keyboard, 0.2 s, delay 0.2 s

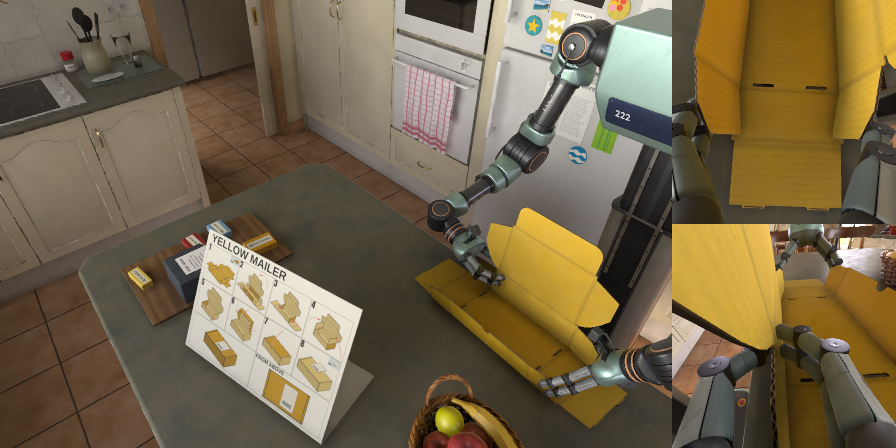R 373 889 859, 52 25 -82, -84 -1 -54, 0, tips 0 -15 144, 12 -2 144, -12 1 144. L 459 897 597, -35 79 51, 83 0 56, 126, tips 0 84 140, 12 -82 141, -12 -77 144. Base. Camera 942, -3 63 78, 100 4 0

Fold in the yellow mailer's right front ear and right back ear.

L> d1 f2 w1 thumb 0 -2 1 index 0 2 1 middle 0 2 1
